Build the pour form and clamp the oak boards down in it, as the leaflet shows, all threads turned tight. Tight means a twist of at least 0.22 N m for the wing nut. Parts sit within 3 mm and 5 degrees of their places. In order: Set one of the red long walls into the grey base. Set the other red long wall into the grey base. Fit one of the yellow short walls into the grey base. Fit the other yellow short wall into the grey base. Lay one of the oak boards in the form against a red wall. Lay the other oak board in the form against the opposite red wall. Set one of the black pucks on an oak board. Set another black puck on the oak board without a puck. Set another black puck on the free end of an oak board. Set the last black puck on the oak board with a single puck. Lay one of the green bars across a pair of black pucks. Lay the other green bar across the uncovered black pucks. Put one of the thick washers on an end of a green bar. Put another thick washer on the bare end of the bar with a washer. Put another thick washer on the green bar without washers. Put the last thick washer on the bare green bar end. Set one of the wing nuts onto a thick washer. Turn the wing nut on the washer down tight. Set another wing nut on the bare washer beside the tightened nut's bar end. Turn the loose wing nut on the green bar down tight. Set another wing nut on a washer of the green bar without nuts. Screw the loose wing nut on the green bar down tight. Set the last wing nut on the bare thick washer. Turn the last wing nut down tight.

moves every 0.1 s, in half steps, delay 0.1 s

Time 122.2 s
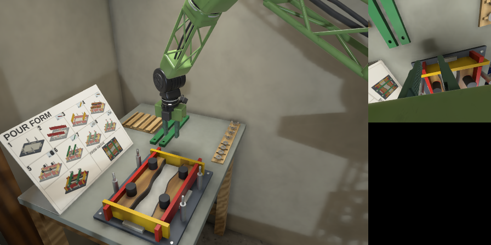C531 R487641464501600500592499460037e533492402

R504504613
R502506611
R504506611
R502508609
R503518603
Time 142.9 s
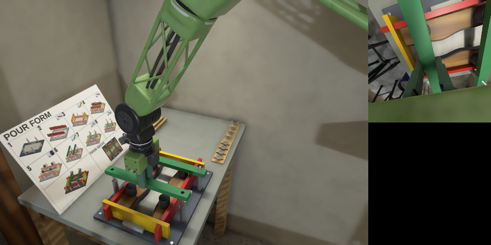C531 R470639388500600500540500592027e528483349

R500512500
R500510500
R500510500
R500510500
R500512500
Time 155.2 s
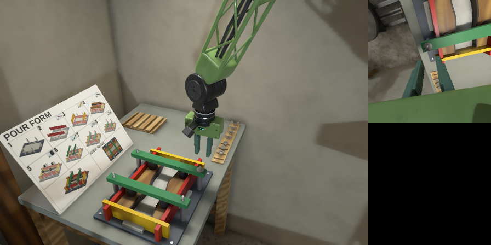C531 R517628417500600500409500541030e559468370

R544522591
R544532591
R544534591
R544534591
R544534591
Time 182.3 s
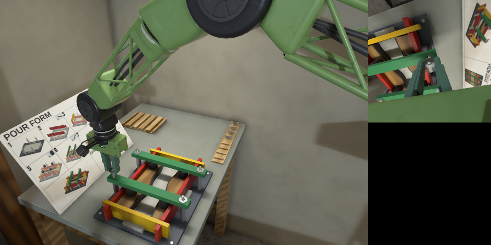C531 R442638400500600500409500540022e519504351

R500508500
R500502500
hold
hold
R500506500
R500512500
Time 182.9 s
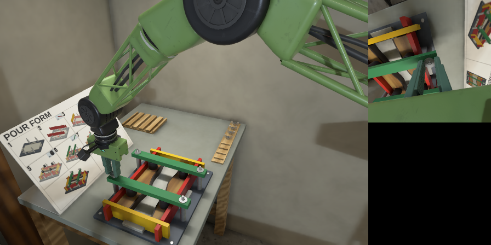C531 R442640400500600500409500540022e519505351

R500514500
R500512500
R500508500
hold
hold
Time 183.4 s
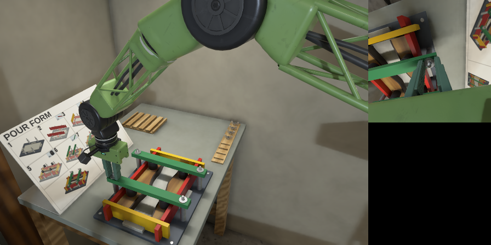C531 R442643401500600500409500540022e518507352

hold
R500500500500500500510
R500500500500500500505
hold
hold
hold
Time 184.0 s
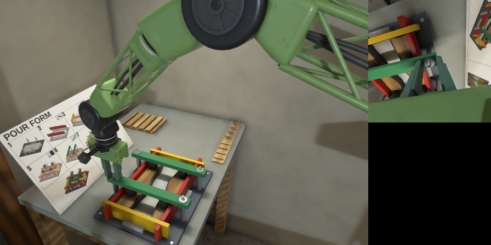C531 R442643401500600500409500541028e518507352

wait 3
R500484500
R502464502
R509438509
R522428520500500500503
R548446543
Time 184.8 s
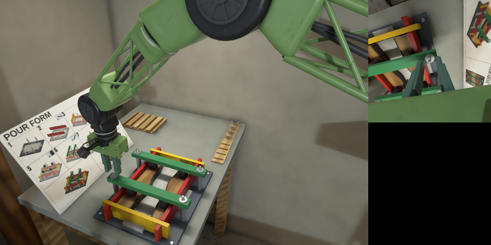C531 R444632403500600500409499540030e522498352

R568476564
R578500575498502498500
R580506577500504498500
R582508577500506500500
R582510577502510500500
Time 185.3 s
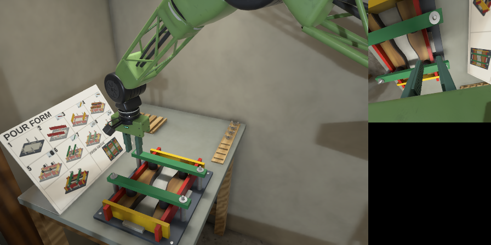C531 R462630419500600500409500542031e533493364

R582510577502512500500
R580510577502514498500
R580510579502516498500
R580512577500518500500
R582510575502522500500
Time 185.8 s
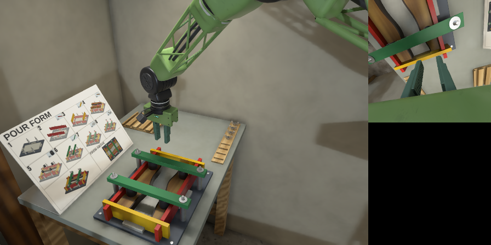C531 R486633442500600501416500555031e546494378

R582510577502524498500
R580510577502526498500
R580510577502530500500
R582508577504532500500
R582510577504534498500
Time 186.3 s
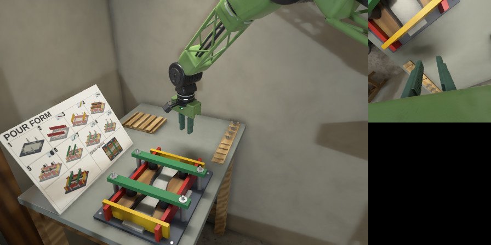C531 R506635460501600503431499572031e560496391

R580512579504536498500
R582512577504540500500
R582510577506542501500
R582508577506544501500
R580510577506546501500
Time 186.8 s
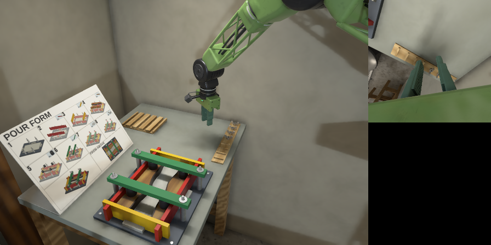C531 R527638481503600506461496592031e573501402

R582510579506548503500
R582510579506552503500
R582510579508554503500
R580510577508556503500
R578516575508556503500
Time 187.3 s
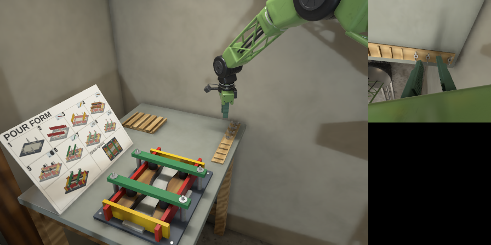C531 R549640502504599510507490599031e587509413

R568536564508548503500
R549556548506538503500
R527558527504522502500
R511544511502508500500
R502522502
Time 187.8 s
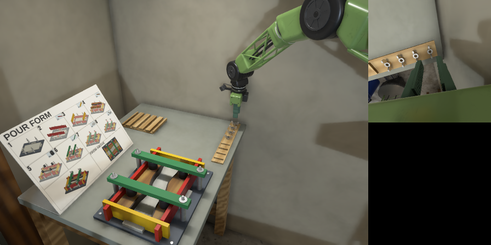C531 R562652515505599512540487591031e594522419

hold
hold
hold
hold
hold
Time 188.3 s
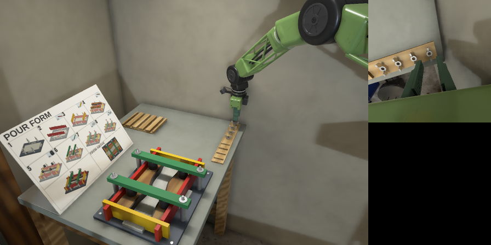C531 R563653515506599513540486590031e594523420

hold
R498512504500498500493
R493524505500496500500
R495536508
R497536506
R501534506
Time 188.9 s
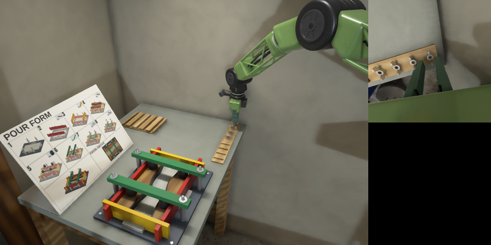C531 R562660516506599513539486591024e593529421

R502530504
R502516502
R500506500
hold
R500500500500500500476
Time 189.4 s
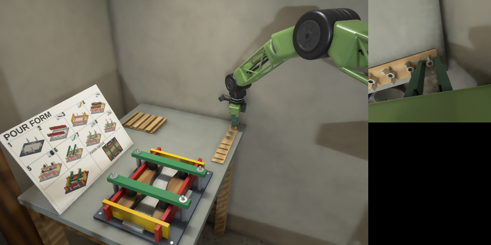C531 R562664517506599513539486591024e593533421

hold
hold
hold
hold
hold
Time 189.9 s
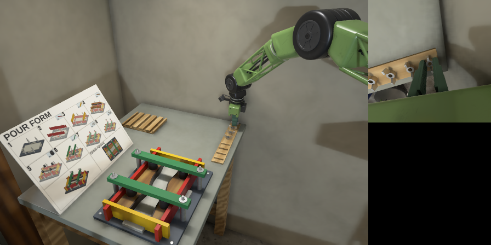C531 R562664517506599513539486591015e593533422

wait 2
R500484500
R498464496
R492440481
R482428462
R471438436
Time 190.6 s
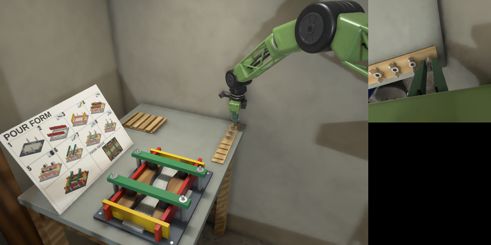C531 R561655514505599513539486591015e592521418

R461456415
R456470403
R454470401
R456472401
R454474403
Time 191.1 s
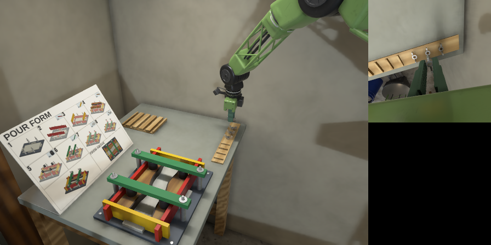C531 R549643488506599513539486591015e583499407

R454474403498500502500
R454472401
R456472401496500500500
R454474401496500500500
R454474403
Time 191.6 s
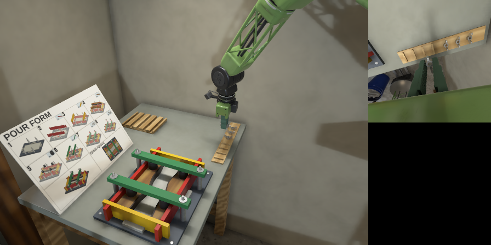C531 R538637465505599512539487591015e573484393

R454472403498500502500
R454474401496502502500
R454474401
R456474403496500500500
R454472401496500502500
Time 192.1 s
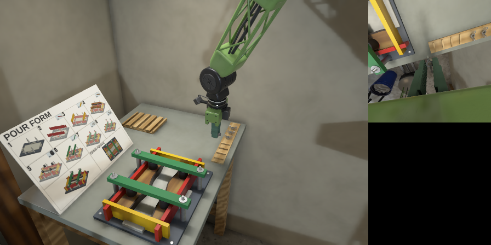C531 R526630438504599510540489591015e564471378

R454474401
R456476403496500502500
R458488409
R462502421496502502500
R478520447
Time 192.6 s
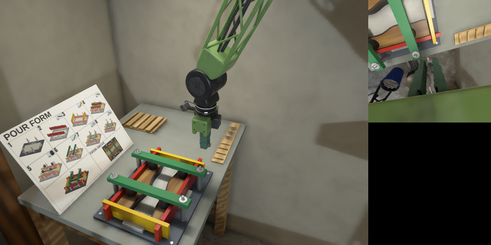C531 R514625413503600508540492591015e555464363

R490530479
R498524496
hold
hold
hold
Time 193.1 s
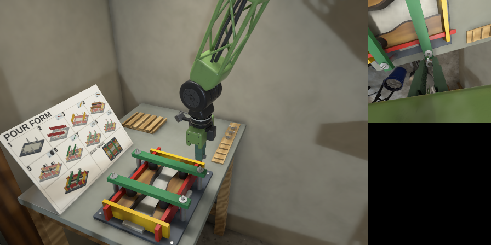C531 R512629408503600506540493591015e553466363

hold
hold
hold
R500514500
R500528500
R500538500
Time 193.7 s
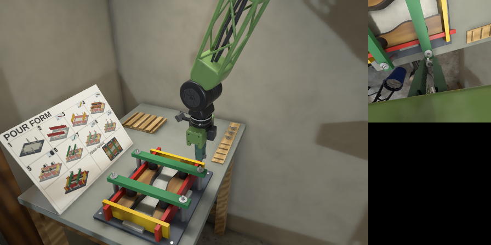C531 R512631408503600506540493591015e552468364

R500538500
R500528500
R500518500
hold
R500504500
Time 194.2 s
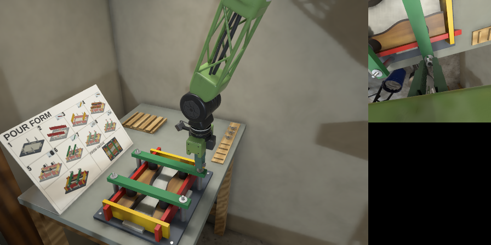C531 R512638408503600506540493591015e550473366

hold
hold
R500506500
R500510500500504500500
R500510500500532500500
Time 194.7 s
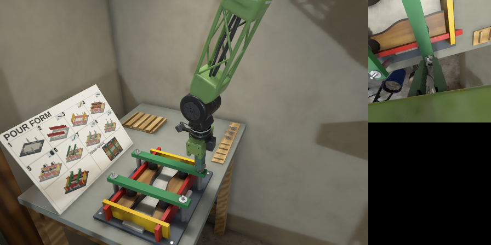C531 R512640408503600506541493591015e549474367

R500502500500564500500
R500502500500580500500
R500502500500586500500
R500502500500586500500
R500502500500586500500
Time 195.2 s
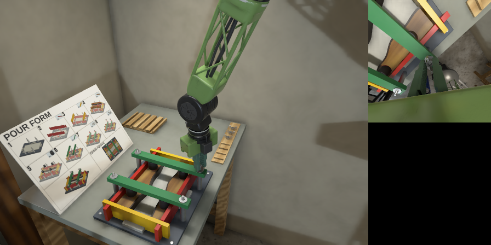C531 R512640408507600503589493544015e549475367

R500502500500586500500
R500502500500588500500
R500502500500588500500
R500502500502582500529
R500502500502554500500
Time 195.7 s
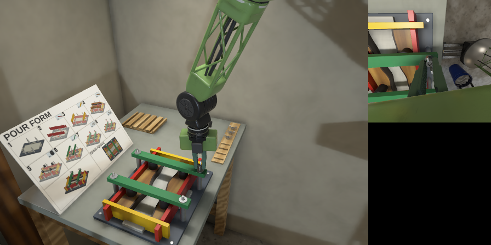C531 R513640408507600498593493464018e549476369

R500502500500522500500
hold
R500500500
hold
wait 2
R508488497503500506500
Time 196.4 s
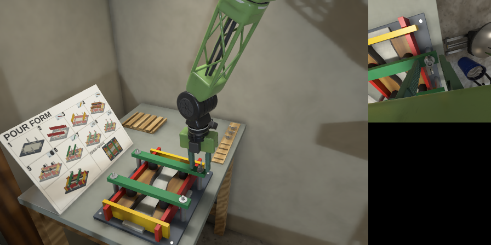C531 R513640408506600497591493460044e549477369

R516478498507498513500
R522480516505488511500
R524494535502476504500
R535504528500468500500
R546500505500468500500
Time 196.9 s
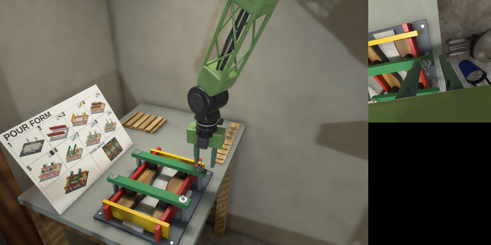C531 R518638412500600500596500471044e556472371

R536498482500468500500
R520500468500468500500
R505500458500468500500
R494498459500468500500
R477500473500468500500
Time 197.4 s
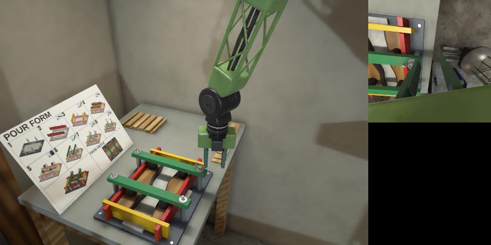C531 R524637405500600500600500500044e556469369

R459500490500468500500
R454502513498468500500
R462500536498468500500
R472500551500468500500
R482500552502468500500
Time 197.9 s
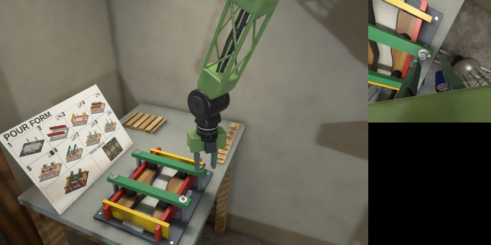C531 R514637409500600500595500533044e553473369

R503500549500468500500
R526500541500468500500
R538500520500468500500
R540500498502468500500
R534500480502468500500
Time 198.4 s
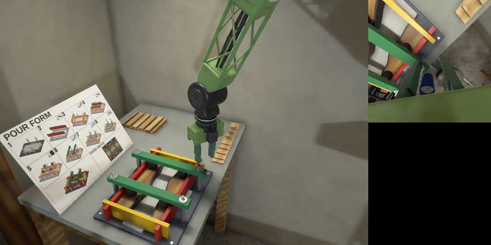C531 R519637417500600500581500559044e557473374

R527498471500468500500
R506500464500468500500
R484500462500468500500
R463500474500468498500
R453500491500468500500
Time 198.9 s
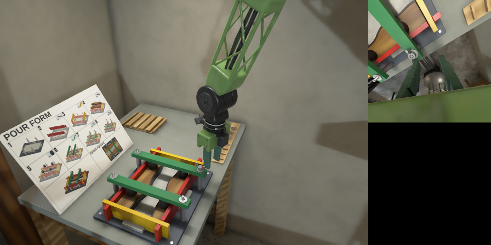C531 R519637409500600501560500580043e555471370

R449500511498468500500
R451500523500468500500
R464500536500470500500
R483500546500470500500
R507500545500468502500
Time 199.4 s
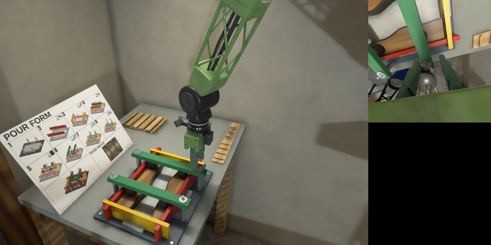C531 R509637415501600500534500594045e552476371

R525500533500468502500
R535500516500468500500
R536500502502468500500
R532500481502468500500
R522498466500468500500
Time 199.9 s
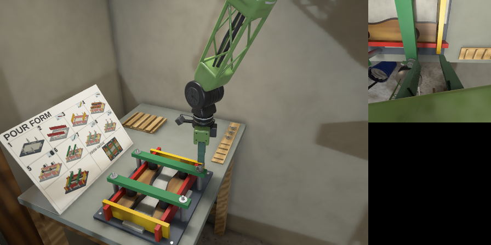C531 R516637419500600500508500600044e556474374

R499500458500468500500
R476500457500468500500
R461500466500468498500
R452500483498468498500
R448502500498468500500
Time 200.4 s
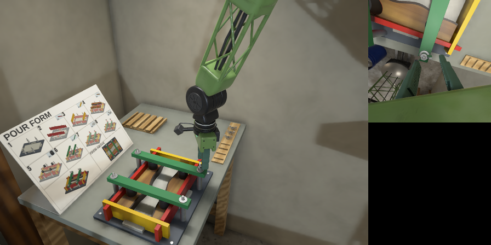C531 R512637410500600501478499598044e551474368

R450502515500470502500
R467500529500470502500
R486498539500468500500
R508500539500468500500
R525502527500468500500
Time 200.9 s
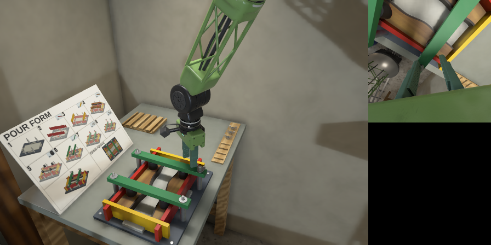C531 R504637417500600500448501586044e550478370

R537500514502468500500
R540500500502468500500
R533500477500468500500
R521500458500468500500
R499498452500468500500
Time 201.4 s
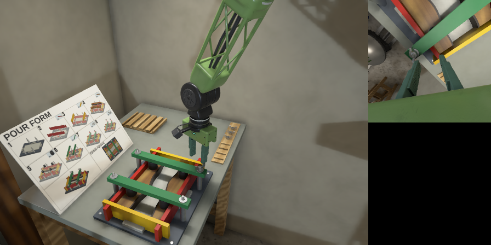C531 R512637415500600500428500569043e553474371

R479498453500470500500
R462500464498482500500
R462500476
R499502494500500500500
R537506508
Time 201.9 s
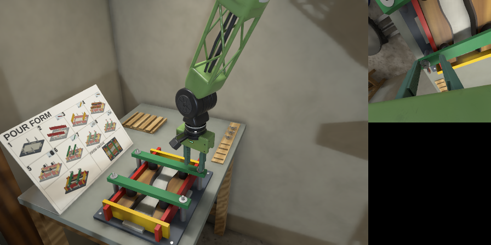C531 R506637406500600500417500555044e549474366

R539516510
R517526506
R502522502
hold
R500498500500500500500
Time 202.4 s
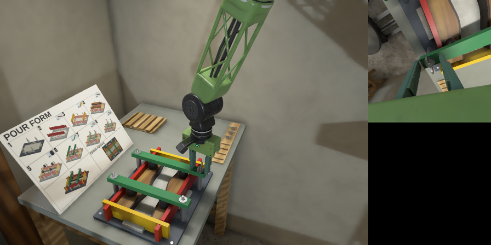C531 R512642408500600500417500556044e551476369

R498500500500500500460
R500500500500500500460
R502498500500500500460
hold
hold
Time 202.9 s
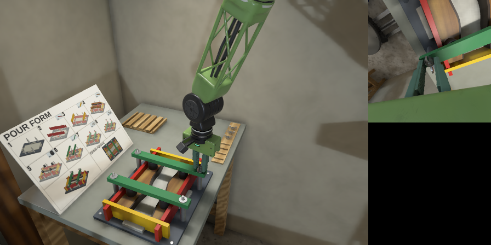C531 R512641408500600500417500556015e551476369

hold
hold
hold
R500500500500534500500
R500500500500568500500
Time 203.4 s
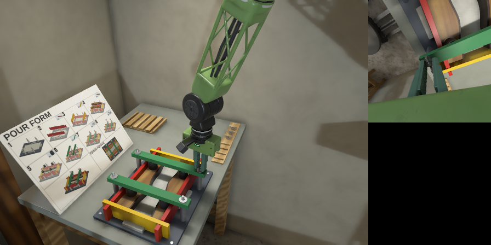C531 R512641408500600500422500563014e551476369

R500500500500582500500
R500500500500582500500
R500500500500582500500
R500500500500584500500
R500500500500584500500
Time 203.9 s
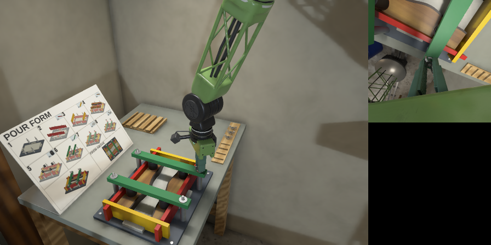C531 R512641408500600500487500599014e550476369

R500500500500582500500
R500500500500582500500
R500500500500582500500
R500500500500578500500
R500500500500570500500
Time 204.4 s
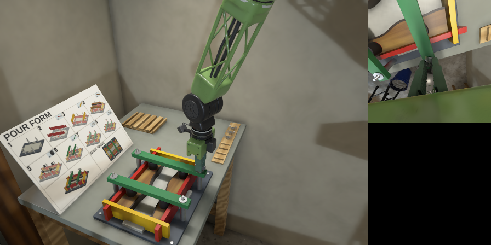C531 R512641408500600500563500578014e550476369

R500500500500560500500
R500500500500552500500
R500500500500550500500
R500500500500550500500
R500500500500548500500
